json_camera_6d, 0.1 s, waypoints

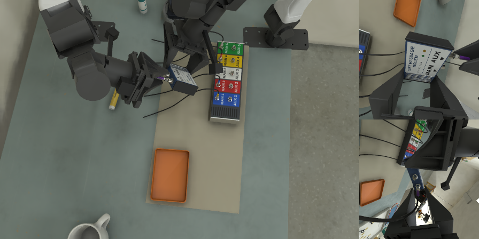R -42 -99 759, 85 20 49, 47 -72 -51, 27. L -9 -116 832, -51 57 65, -85 -19 -49, 60. Camera 929, -1 -29 -96
{"right": {"position": [-0.042, -0.099, 0.759], "rotation": [-0.248, -0.659, 0.710, 0.466, -0.724, -0.509], "gripper": 0.027}, "left": {"position": [-0.009, -0.116, 0.832], "rotation": [0.153, 0.801, -0.579, -0.848, -0.195, -0.494], "gripper": 0.060}}

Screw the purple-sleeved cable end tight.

{"right": {"position": [-0.043, -0.095, 0.760], "rotation": [-0.492, -0.068, 0.868, 0.215, -0.976, 0.045], "gripper": 0.027}, "left": {"position": [-0.009, -0.116, 0.832], "rotation": [0.150, 0.803, -0.577, -0.854, -0.189, -0.485], "gripper": 0.050}}
